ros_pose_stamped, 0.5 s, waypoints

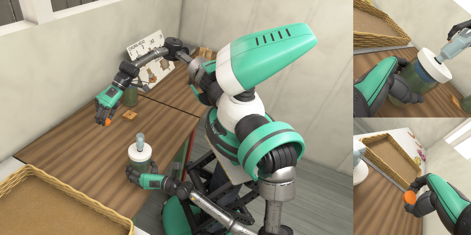R 501 -198 240, 26 1 -97, 68 70 19, 32, tips 16 24 124, 24 71 125, 7 71 125, -10 42 56, -22 41 51. L 387 -66 85, 11 -97 -24, -99 -12 0, 86, tips 15 1 125, 21 -100 126, 4 -100 126, -13 -99 123, -28 -96 106. Base. Camera 538 568 880, -32 -71 -63, -94 32 11
right_pose: {position: {x: 0.5010, y: -0.1978, z: 0.2398}, orientation: {x: 0.380, y: 0.916, z: 0.055, w: 0.118}}
right_gripper: {position: 0.0316}
right_thumb: {thumb_x: 0.0155, thumb_y: 0.0243, thumb_z: 0.1238}
right_index: {index_x: 0.0239, index_y: 0.0707, index_z: 0.1252}
right_middle: {middle_x: 0.0066, middle_y: 0.0710, middle_z: 0.1247}
right_ring: {ring_x: -0.0101, ring_y: 0.0423, ring_z: 0.0562}
right_little: {little_x: -0.0219, little_y: 0.0412, little_z: 0.0510}
left_pose: {position: {x: 0.3874, y: -0.0659, z: 0.0853}, orientation: {x: 0.588, y: -0.521, z: 0.461, w: 0.412}}
left_gripper: {position: 0.0856}
left_thumb: {thumb_x: 0.0150, thumb_y: 0.0010, thumb_z: 0.1245}
left_index: {index_x: 0.0210, index_y: -0.0997, index_z: 0.1255}
left_middle: {middle_x: 0.0041, middle_y: -0.0996, middle_z: 0.1263}
left_ring: {ring_x: -0.0128, ring_y: -0.0988, ring_z: 0.1227}
left_little: {little_x: -0.0281, little_y: -0.0960, little_z: 0.1065}
base: {forward: 0.0000, left: 0.0000, turn_left: 0.000}

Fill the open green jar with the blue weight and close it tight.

right_pose: {position: {x: 0.4226, y: -0.1059, z: 0.2872}, orientation: {x: 0.249, y: 0.968, z: 0.018, w: 0.030}}
right_gripper: {position: 0.0168}
right_thumb: {thumb_x: 0.0172, thumb_y: 0.0442, thumb_z: 0.1181}
right_index: {index_x: 0.0226, index_y: 0.0606, index_z: 0.1227}
right_middle: {middle_x: 0.0063, middle_y: 0.0615, middle_z: 0.1219}
right_ring: {ring_x: -0.0106, ring_y: 0.0419, ring_z: 0.0567}
right_little: {little_x: -0.0211, little_y: 0.0404, little_z: 0.0516}
left_pose: {position: {x: 0.3877, y: -0.0665, z: 0.0850}, orientation: {x: 0.588, y: -0.521, z: 0.461, w: 0.413}}
left_gripper: {position: 0.0707}
left_thumb: {thumb_x: 0.0166, thumb_y: -0.0421, thumb_z: 0.1197}
left_index: {index_x: 0.0205, index_y: -0.0794, index_z: 0.1281}
left_middle: {middle_x: 0.0046, middle_y: -0.0837, middle_z: 0.1266}
left_ring: {ring_x: -0.0127, ring_y: -0.0938, ring_z: 0.1236}
base: {forward: 0.0001, left: 0.0000, turn_left: 0.000}
